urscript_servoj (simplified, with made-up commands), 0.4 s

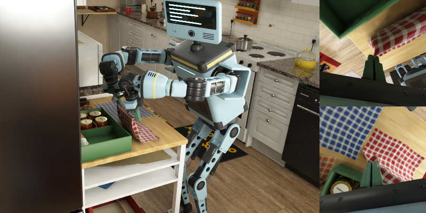R joints 121 9 -93 59 -70 102 10, 547 -61 142, -31 0 -95, -63 75 21, 2. L joints 122 25 -95 69 109 -103 2, 549 173 141, -31 1 -95, -66 -73 20, 2. Torso joints 425. Base. Camera 1272 1507 848, -49 -78 -39, -86 51 6
right: servoj([2.1039, 0.1629, -1.6295, 1.0308, -1.2147, 1.7871, 0.1695])
right: rq_move(251)
left: servoj([2.1236, 0.4310, -1.6603, 1.2059, 1.9028, -1.8011, 0.0361])
left: rq_move(251)
set_torso([0.425])
set_base([0.000, 0.000, 0.0000])

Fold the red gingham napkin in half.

right: servoj([2.1017, 0.2062, -1.6288, 1.1327, -1.2210, 1.7539, 0.2259])
right: rq_move(255)
left: servoj([2.1181, 0.4697, -1.6542, 1.2901, 1.8993, -1.7723, 0.0865])
left: rq_move(255)
set_base([0.000, 0.000, 0.0001])
